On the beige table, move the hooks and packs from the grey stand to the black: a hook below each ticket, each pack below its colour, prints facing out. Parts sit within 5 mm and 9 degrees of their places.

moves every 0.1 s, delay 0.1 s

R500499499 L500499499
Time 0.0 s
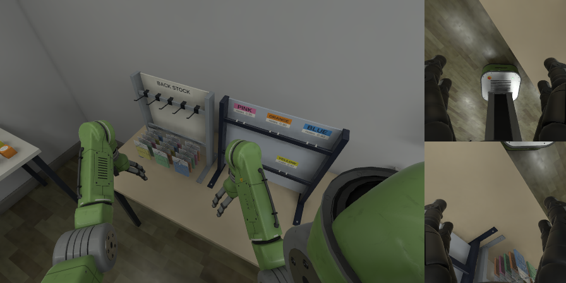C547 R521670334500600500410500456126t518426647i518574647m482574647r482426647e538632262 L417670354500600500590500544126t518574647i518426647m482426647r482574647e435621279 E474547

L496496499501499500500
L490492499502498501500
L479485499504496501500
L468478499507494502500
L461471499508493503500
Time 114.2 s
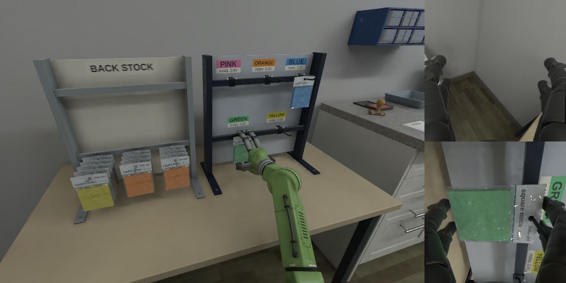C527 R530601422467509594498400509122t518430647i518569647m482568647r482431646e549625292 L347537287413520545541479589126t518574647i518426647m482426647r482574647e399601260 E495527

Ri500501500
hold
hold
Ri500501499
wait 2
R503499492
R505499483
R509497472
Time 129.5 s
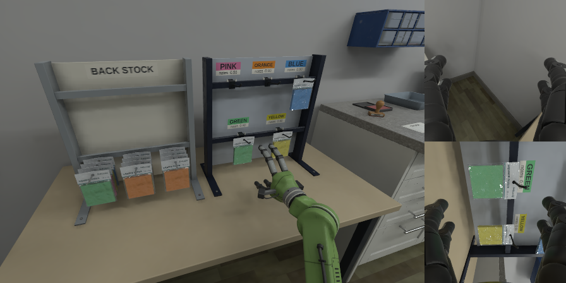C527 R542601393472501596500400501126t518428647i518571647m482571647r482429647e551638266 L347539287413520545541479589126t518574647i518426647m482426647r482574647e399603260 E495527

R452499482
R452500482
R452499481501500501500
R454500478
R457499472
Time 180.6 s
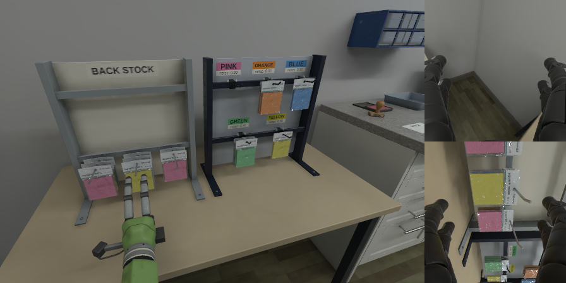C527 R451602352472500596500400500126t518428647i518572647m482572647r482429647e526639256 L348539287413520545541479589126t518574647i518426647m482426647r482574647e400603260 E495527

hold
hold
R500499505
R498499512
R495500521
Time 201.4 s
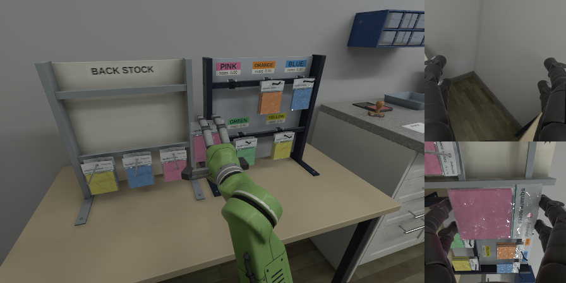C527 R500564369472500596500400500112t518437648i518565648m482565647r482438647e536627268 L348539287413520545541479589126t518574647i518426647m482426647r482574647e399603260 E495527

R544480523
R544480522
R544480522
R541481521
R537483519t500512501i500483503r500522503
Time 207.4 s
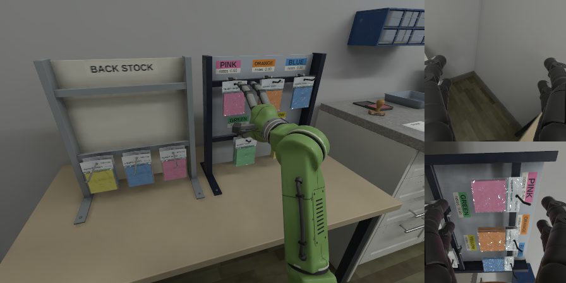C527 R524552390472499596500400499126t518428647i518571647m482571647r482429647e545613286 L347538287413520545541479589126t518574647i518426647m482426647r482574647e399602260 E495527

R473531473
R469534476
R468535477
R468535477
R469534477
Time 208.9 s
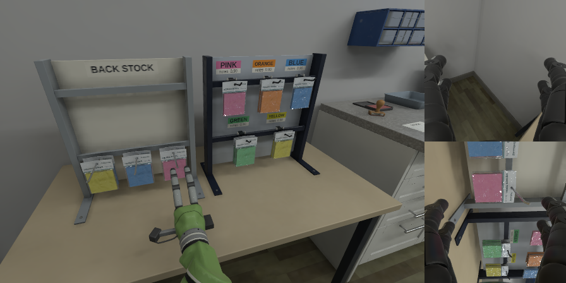C527 R479601360472500596500400500126t518428647i518571647m482571647r482429647e540642251 L348538287413520545541479589126t518574647i518426647m482426647r482574647e399602260 E495527

R501499499
hold
R500499500
R499500506
R497500514
R493500526
R490500536
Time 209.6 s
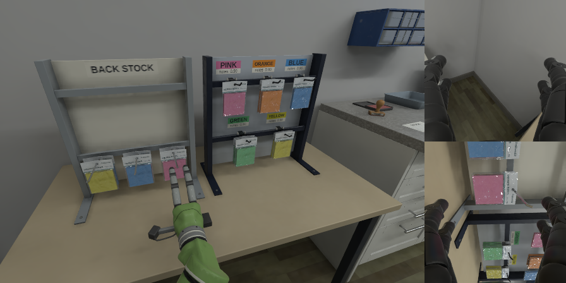C527 R477601363472500596500400500126t518428647i518571647m482571647r482429647e538642253 L348538287413520545541479589126t518574647i518426647m482426647r482574647e399602260 E495527

R488500543
R487500545
R489499541
R491499534
R493499526
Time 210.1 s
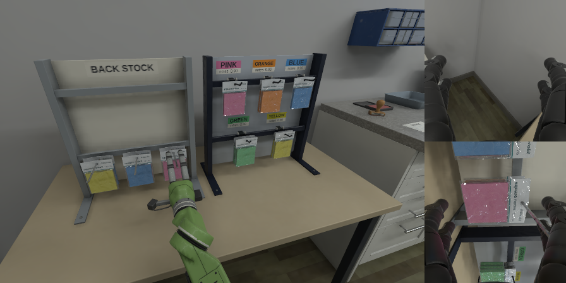C527 R470601387472500596500400500126t518428647i518571647m482571647r482429647e527636272 L348538287413520545541479589126t518574647i518426647m482426647r482574647e399602260 E495527

R495499517
R499499508
hold
R501499499
Rt500502500i500499500m500498500r500502500
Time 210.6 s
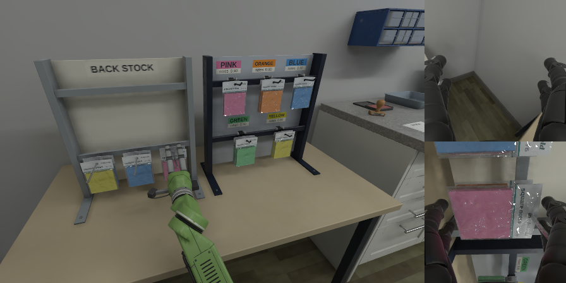C527 R468601394472500596500400500126t518429647i518571647m482571647r482429647e525634276 L348538287413520545541479589126t518574647i518426647m482426647r482574647e399602260 E495527

Rt500508500i500493500m500495500r500504500
Rt500509500i500495500r500504500
R501499500t500503499i500497499m500496499r500504499
Rt500496500i500503500m500501500r500504500
Rt500496500i500503500r500504500
Rt500504501i500492502m500492502r500506502
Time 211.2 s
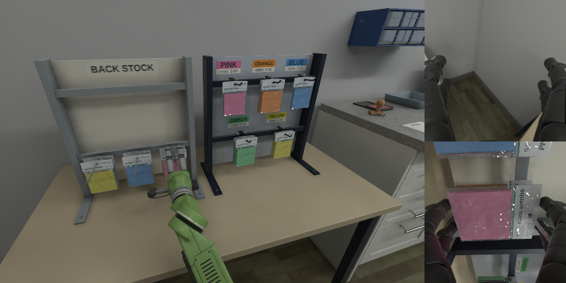C527 R468601394472500596500400500118t518434647i518567647m482567646r482435647e525634276 L348538287413520545541479589126t518574647i518426647m482426647r482574647e399602260 E495527

Rt500511502i500482503m500482503r500514503
Rt500515502i500476503m500476503r500520503
Rr500521503
hold
hold
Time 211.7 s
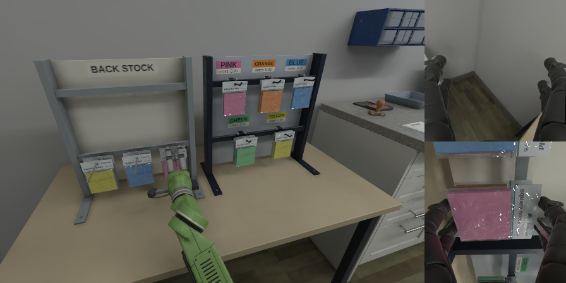C527 R468601394472500596500400500112t518436647i518564648m482565647r482437647e525634276 L348538287413520545541479589126t518574647i518426647m482426647r482574647e399602260 E495527

Rm500478503
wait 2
R502499495
R503498490
R506497481
R509496472500500500500
R511496466
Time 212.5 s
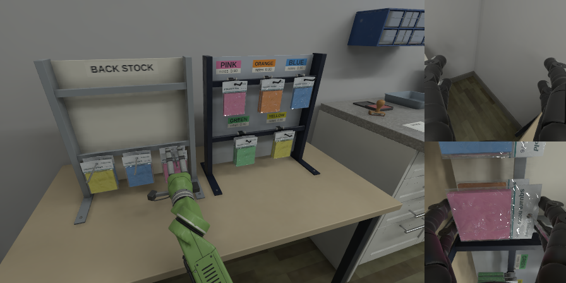C527 R470600388472500596500400500112t518436647i518564648m482565647r482437647e528636270 L348538287413520545541479589126t518574647i518426647m482426647r482574647e399602260 E495527

R511496464
R511495465
R510494467
R510492470
R511490472
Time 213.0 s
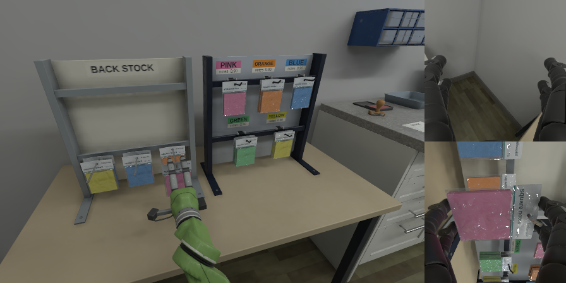C527 R475599371471500596500400500112t518436647i518564648m482565647r482437647e534639260 L348538287413520545541479589126t518574647i518426647m482426647r482574647e399602260 E495527

R519484478
R529476486
R536470499
R539467511
R539465518
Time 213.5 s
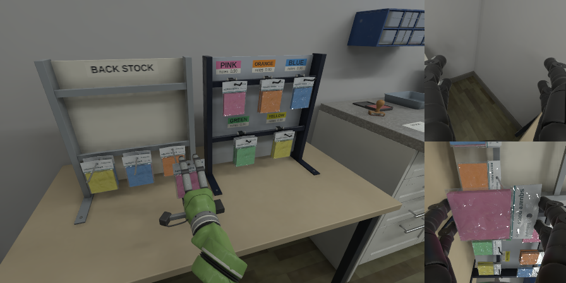C527 R487589363471500596500400500112t518436647i518564648m482565647r482437647e539638255 L348538287413520545541479589126t518574647i518426647m482426647r482574647e399602260 E495527

R539466520
R539466520
R539466520
R539466520
R539466520
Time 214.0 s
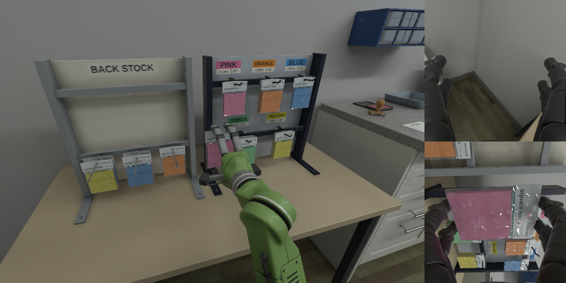C527 R510569375471500596500400500112t518436647i518564648m482565647r482437647e542627269 L348538287413520545541479589126t518574647i518426647m482426647r482574647e399602260 E495527

R539466520
R538467520
R536468519e514477531
R533471517e515480531
R526478513e512485523
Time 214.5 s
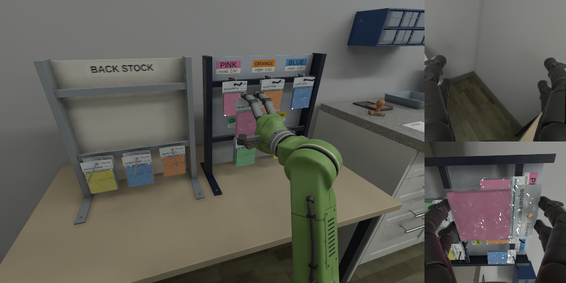C527 R528553385471500596500400500112t518436647i518564648m482565647r482437647e547616282 L347538287413520545541479589126t518574647i518426647m482426647r482574647e399602260 E495527

R517486508
R508493502
R503497499
R501499499
hold
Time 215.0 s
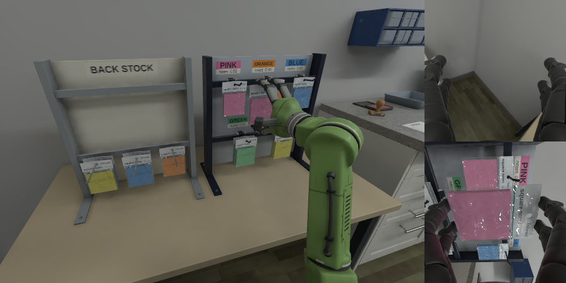C527 R536546389472500596500400500112t518436647i518564648m482565647r482437647e551611288 L347538287413520545541479589126t518574647i518426647m482426647r482574647e399602260 E495527

hold
hold
R494499503
R487499508
R480499513500501501500
R475499516500501502500
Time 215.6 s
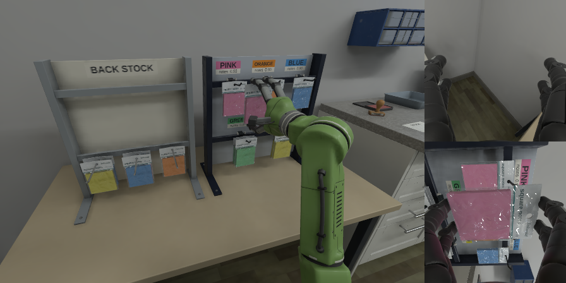C527 R530546393472500596501400500112t518436647i518564648m482565647r482437647e548610290 L347538287413520545541479589126t518574647i518426647m482426647r482574647e399602260 E495527

R479500517
R487500516
R493499515
R495499515
R497501513
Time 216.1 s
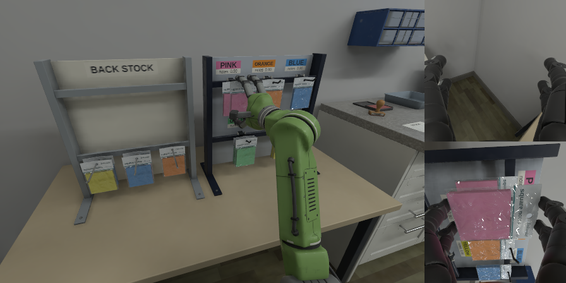C527 R523546403472500596502400500112t518436647i518564648m482565647r482437647e544607295 L347538287413520545541479589126t518574647i518426647m482426647r482574647e399602260 E495527

R498503510
R498504508
R498505509
R497504512
R496502514
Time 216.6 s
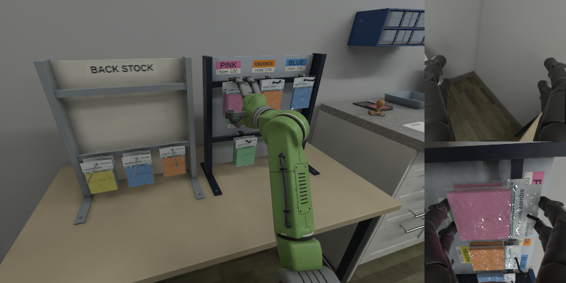C527 R521548408472500596502400500112t518436647i518564648m482565647r482437647e543607297 L347538287413520545541479589126t518574647i518426647m482426647r482574647e399602260 E495527

R497502511
R499501507
R500500505
R500500503t500510502i500485502m500484502r500515502
R500501501t500503501i500495501m500495501r500505501
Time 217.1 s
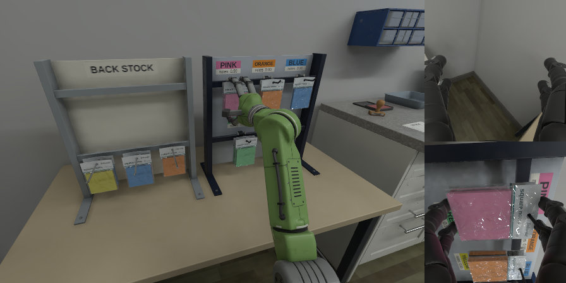C527 R519550414472500596502400500112t518436647i518564648m482565647r482437647e542605300 L348538287413520545541479589126t518574647i518426647m482426647r482574647e399602260 E495527

R501500500t500499500i500501500m500501500r500499500
Rt500499500i500501500m500501500r500499500
Rt500498500i500501500m500502500r500499500
Rt500498500i500502500r500498500
Rt500495500i500505500m500504500r500495500
Rt500496500i500505500r500495500
Ri500502500
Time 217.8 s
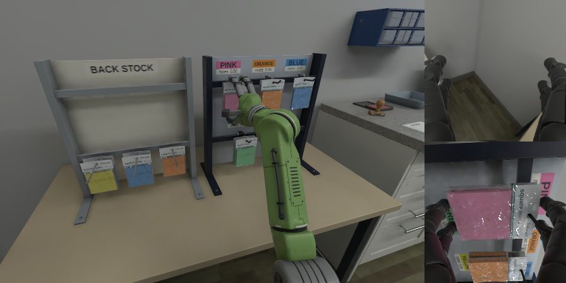C527 R519550414472500596502400500124t518430647i518570647m482570647r482431647e542605300 L347538287413520545541479589126t518574647i518426647m482426647r482574647e399602260 E495527

hold
Ri500500499
Ri500501500
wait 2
R503499491
R506498482
R510497471
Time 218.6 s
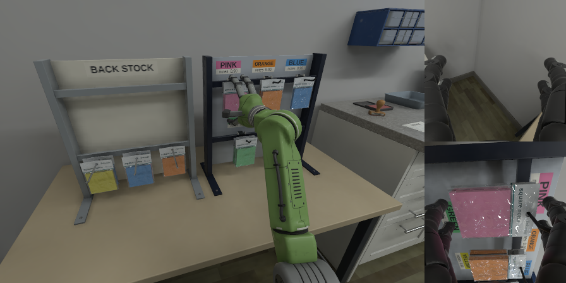C527 R520550412472500596502400500126t518428647i518572647m482571647r482429647e542605299 L347538287413520545541479589126t518574647i518426647m482426647r482574647e399602260 E495527

R512497462
R512500454
R507504451
R491512457
R474521465
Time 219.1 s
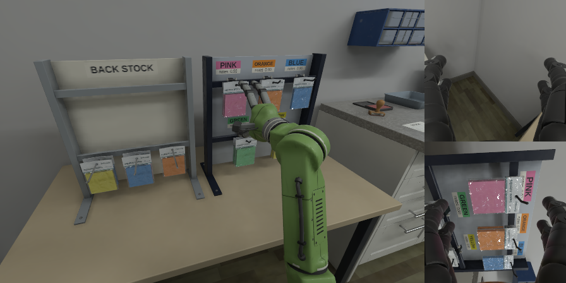C527 R523552388473499596502400500126t518428647i518572647m482571647r482429647e544616284 L347538287413520545541479589126t518574647i518426647m482426647r482574647e399602260 E495527

R464526470
R461528471499500499500
R461528471
R461528472500499499500
R461528473
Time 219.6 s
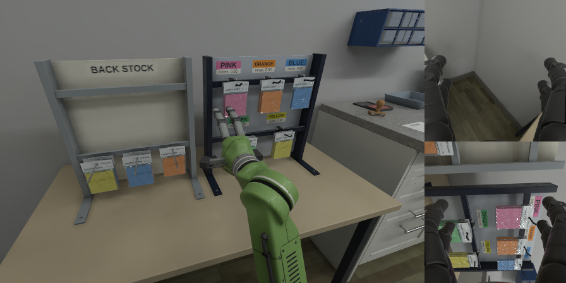C527 R502567372473500596500400500126t518428647i518572647m482571647r482429647e537628269 L347538287413520545541479589126t518574647i518426647m482426647r482574647e399602260 E495527

R460528475
R459529478
R458529480
R457529481
R457528483
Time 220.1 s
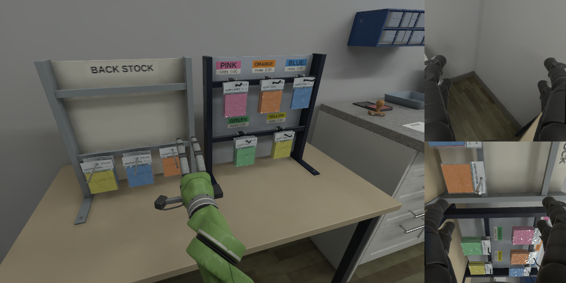C527 R482581361472500596500400500126t518428647i518572647m482571647r482429647e534635260 L348538287413520545541479589126t518574647i518426647m482426647r482574647e399602260 E495527

R457528485
R457528486
R459527486
R463524487
R472518490
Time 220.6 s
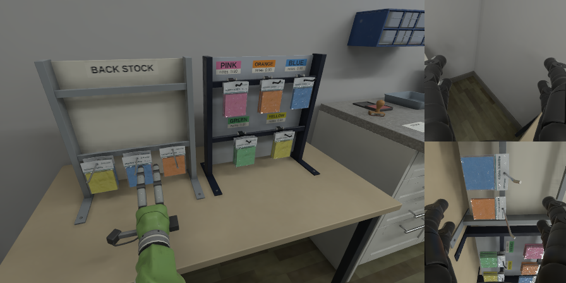C527 R456598353472500596500400500126t518428647i518572647m482571647r482429647e527640257 L348538287413520545541479589126t518574647i518426647m482426647r482574647e399602260 E495527

R482511493
R492505496
hold
R501500499
hold
R500499501
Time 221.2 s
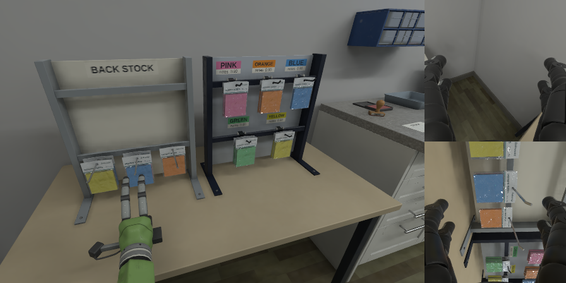C527 R451601351472500596500400500126t518428647i518572647m482571647r482429647e525640256 L348538287413520545541479589126t518574647i518426647m482426647r482574647e399602260 E495527

R499499506
R497500514
R493500526
R490500536
R488499543
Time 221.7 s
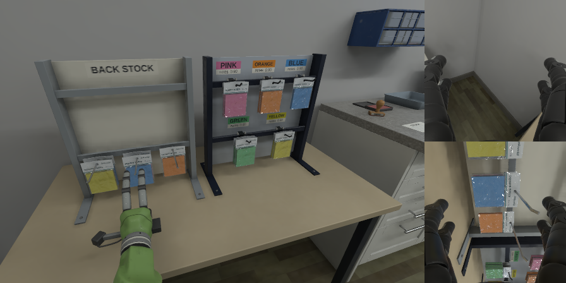C527 R448601363472500596500400500126t518428647i518572647m482571647r482429647e520638263 L348538287413520545541479589126t518574647i518426647m482426647r482574647e399602260 E495527

R487499546500499500500
R489499542
R491499535
R493499525
R496499517
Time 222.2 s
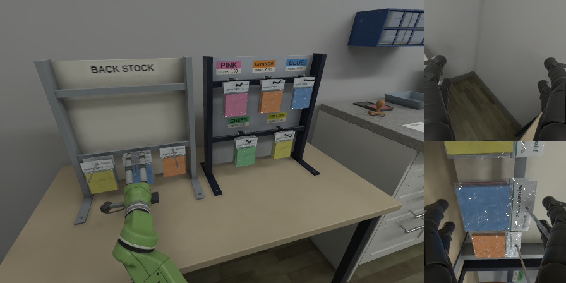C527 R442601384472500596500400500126t518428647i518572647m482571647r482429647e512631275 L348538287413520545541479589126t518574647i518426647m482426647r482574647e399602260 E495527

R498499508
hold
hold
Rt500502500i500498500m500497500r500502500
Rt500508500i500493500m500495500r500507500
R501499500t500506500i500491500m500495500r500504500
